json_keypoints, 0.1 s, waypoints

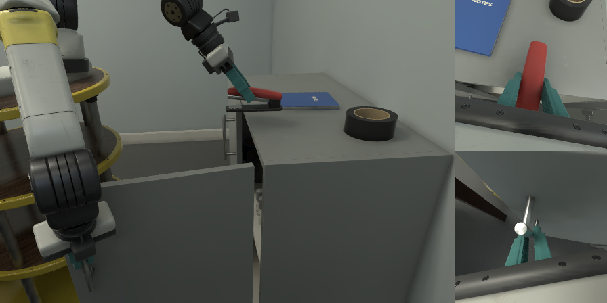R 588 -111 672, -46 11 -88, 23 97 0, 12. L 611 371 884, 42 40 -81, 65 -76 -4, 35. Camera 1101 -267 1114, -60 67 -44, 75 66 -2
{"right": {"points": [642.5, -124.3, 778.3, 584.1, -126.7, 672.4, 591.5, -95.8, 672.4]}, "left": {"points": [560.4, 322.4, 981.1, 629.0, 349.8, 882.6, 592.8, 391.7, 884.6]}}

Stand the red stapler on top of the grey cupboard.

{"right": {"points": [644.3, -120.1, 781.0, 587.8, -118.1, 674.6, 592.6, -98.7, 674.4]}, "left": {"points": [582.3, 341.5, 977.5, 649.7, 370.8, 879.9, 620.9, 406.4, 881.5]}}
